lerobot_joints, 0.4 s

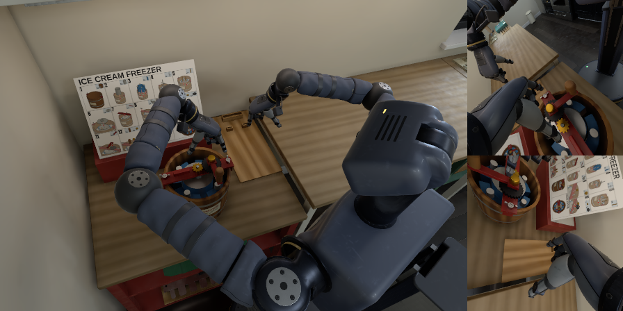R joints 80 49 -73 108 73 -83 17, 527 -198 283, -13 -27 -95, 77 57 -27, 68, tips 15 -10 124, 15 102 125, 6 44 74, -10 40 66, -21 39 60. L joints 98 21 -99 70 133 -82 -71, 528 49 307, -7 12 -99, 47 88 7, 69, tips 15 10 123, 15 -104 124, 6 -44 74, -9 -40 66, -21 -39 60. Torso joints 717. Base. Camera 24 408 1063, 45 -43 -78, -63 -78 6
{"right_j1.pos": 79.9, "right_j2.pos": 49.1, "right_j3.pos": -73.1, "right_j4.pos": 107.6, "right_j5.pos": 72.7, "right_j6.pos": -82.6, "right_j7.pos": 16.7, "right_grip.pos": 71, "right_thumb_x.pos": 15.2, "right_thumb_y.pos": -10.2, "right_thumb_z.pos": 123.6, "right_index_x.pos": 15.0, "right_index_y.pos": 102.0, "right_index_z.pos": 124.9, "right_middle_x.pos": 6.3, "right_middle_y.pos": 43.7, "right_middle_z.pos": 74.2, "right_ring_x.pos": -9.9, "right_ring_y.pos": 40.5, "right_ring_z.pos": 66.0, "right_little_x.pos": -21.1, "right_little_y.pos": 38.9, "right_little_z.pos": 59.9, "left_j1.pos": 98.4, "left_j2.pos": 21.5, "left_j3.pos": -99.5, "left_j4.pos": 70.2, "left_j5.pos": 132.9, "left_j6.pos": -81.7, "left_j7.pos": -71.1, "left_grip.pos": 72, "left_thumb_x.pos": 14.6, "left_thumb_y.pos": 10.5, "left_thumb_z.pos": 123.5, "left_index_x.pos": 15.4, "left_index_y.pos": -104.0, "left_index_z.pos": 124.3, "left_middle_x.pos": 6.0, "left_middle_y.pos": -43.8, "left_middle_z.pos": 74.3, "left_ring_x.pos": -9.5, "left_ring_y.pos": -40.2, "left_ring_z.pos": 66.5, "left_little_x.pos": -21.0, "left_little_y.pos": -38.8, "left_little_z.pos": 60.0, "t1.pos": 717.3, "forward.pos": 0.0, "left.pos": 0.0, "turn_left.pos": 0.0}

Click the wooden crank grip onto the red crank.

{"right_j1.pos": 80.0, "right_j2.pos": 49.1, "right_j3.pos": -73.0, "right_j4.pos": 107.6, "right_j5.pos": 72.8, "right_j6.pos": -82.8, "right_j7.pos": 16.7, "right_grip.pos": 71, "right_thumb_x.pos": 14.5, "right_thumb_y.pos": -9.6, "right_thumb_z.pos": 123.9, "right_index_x.pos": 14.8, "right_index_y.pos": 103.0, "right_index_z.pos": 124.5, "right_middle_x.pos": 6.3, "right_middle_y.pos": 43.7, "right_middle_z.pos": 74.2, "right_ring_x.pos": -9.9, "right_ring_y.pos": 40.5, "right_ring_z.pos": 65.3, "right_little_x.pos": -20.9, "right_little_y.pos": 38.8, "right_little_z.pos": 59.9, "left_j1.pos": 98.7, "left_j2.pos": 17.2, "left_j3.pos": -99.0, "left_j4.pos": 73.5, "left_j5.pos": 132.5, "left_j6.pos": -86.7, "left_j7.pos": -79.9, "left_grip.pos": 72, "left_thumb_x.pos": 14.6, "left_thumb_y.pos": 9.9, "left_thumb_z.pos": 124.1, "left_index_x.pos": 15.1, "left_index_y.pos": -103.5, "left_index_z.pos": 125.0, "left_middle_x.pos": 6.3, "left_middle_y.pos": -43.4, "left_middle_z.pos": 74.8, "left_ring_x.pos": -9.5, "left_ring_y.pos": -40.2, "left_ring_z.pos": 66.4, "left_little_x.pos": -20.8, "left_little_y.pos": -38.8, "left_little_z.pos": 59.9, "t1.pos": 715.6, "forward.pos": 0.0, "left.pos": 0.0, "turn_left.pos": 0.0}
